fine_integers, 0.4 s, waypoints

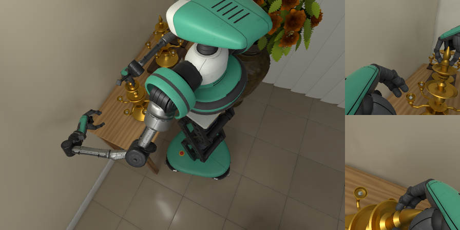R 388 164 1061, -1 1 -100, 100 -5 -1, 24, tips 14 27 124, 23 66 124, 6 67 124, -10 42 56, -22 42 51. L 349 423 1055, -9 -74 -67, -85 41 -34, 43, tips 15 -17 124, 24 -76 126, 7 -75 126, -10 -40 66, -21 -39 60. Base. Camera -317 461 2022, 36 -28 -89, -74 -67 -9
38752,16430,106063,-22710,-21566,-25,2434,1390,2733,12395,2346,6628,12415,593,6706,12432,-991,4233,5594,-2177,4169,5109,34892,42271,105530,11769,-22171,9133,4320,1474,-1737,12425,2408,-7585,12576,659,-7528,12554,-965,-4014,6580,-2102,-3866,5993,0,0,0

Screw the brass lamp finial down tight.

38871,16402,106113,-24643,-19538,51,937,1751,4226,11995,2257,6123,12311,590,6026,12239,-1002,4256,5565,-2094,4083,5181,34920,42266,105523,11770,-22166,9138,4326,1488,-1722,12424,2405,-7621,12572,662,-7532,12550,-970,-4014,6554,-2077,-3861,5993,22,0,0
